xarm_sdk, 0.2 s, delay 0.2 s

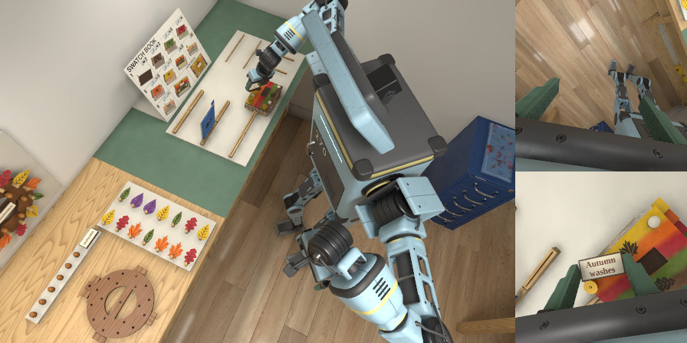R 162 -554 902, 22 -21 -95, -95 -26 -16, 59. L 282 320 1229, 0 0 -100, 0 -100 0, 110. Base. Camera 519 445 2120, -18 -42 -89, -96 29 6
right.set_servo_cartesian([162.4, -553.8, 902.0, -170.3, -15.1, -77.4])
right.set_gripper_position(454)
left.set_servo_cartesian([282.3, 319.5, 1229.0, 179.9, 0.3, 0.0])
left.set_gripper_position(850)
base.move(0.0, 0.0, 0.0)

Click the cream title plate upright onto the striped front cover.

right.set_servo_cartesian([107.2, -546.6, 891.0, -178.7, -28.6, -45.1])
right.set_gripper_position(377)
left.set_servo_cartesian([282.5, 319.6, 1228.9, 179.9, 0.3, 0.0])
